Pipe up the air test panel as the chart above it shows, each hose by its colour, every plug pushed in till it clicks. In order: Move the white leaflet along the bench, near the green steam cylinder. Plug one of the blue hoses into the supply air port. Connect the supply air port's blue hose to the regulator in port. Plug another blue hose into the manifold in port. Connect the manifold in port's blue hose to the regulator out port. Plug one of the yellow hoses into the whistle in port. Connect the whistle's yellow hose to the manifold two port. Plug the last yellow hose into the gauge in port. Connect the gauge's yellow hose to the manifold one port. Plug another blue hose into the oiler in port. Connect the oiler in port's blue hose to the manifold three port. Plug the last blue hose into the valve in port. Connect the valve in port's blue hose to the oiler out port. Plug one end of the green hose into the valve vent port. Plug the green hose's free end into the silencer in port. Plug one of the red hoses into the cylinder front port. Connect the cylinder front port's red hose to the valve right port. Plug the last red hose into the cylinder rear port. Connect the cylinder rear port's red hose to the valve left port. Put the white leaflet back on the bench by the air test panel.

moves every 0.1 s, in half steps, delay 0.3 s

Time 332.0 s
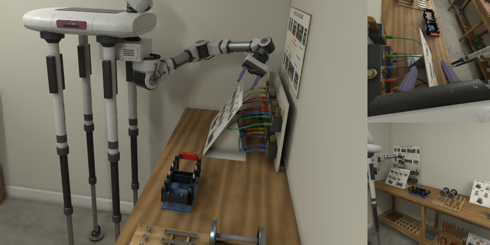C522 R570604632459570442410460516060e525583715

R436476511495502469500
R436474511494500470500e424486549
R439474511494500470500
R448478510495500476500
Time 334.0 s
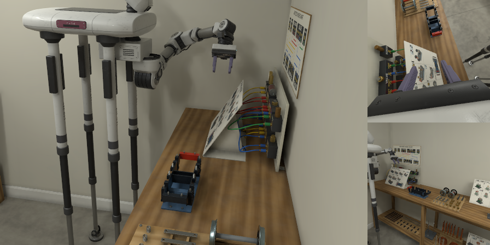C522 R547595636489577437402500517060e496579735

done
